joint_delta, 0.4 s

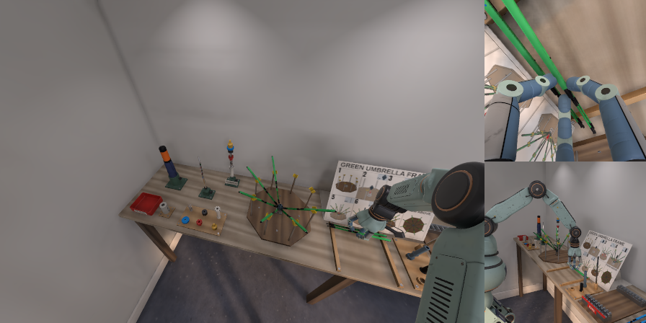R joints 20 42 94 4 36 -142, 490 -190 35, 1 -1 -100, -49 87 -2, 19, tips 0 -21 147, 9 5 147, -19 10 147. Torso joints 271. Base. Camera 55 230 740, 72 18 -67, 24 -97 0

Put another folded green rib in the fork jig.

R451385551389518591485t500501500i496498498m501501500 B500500500
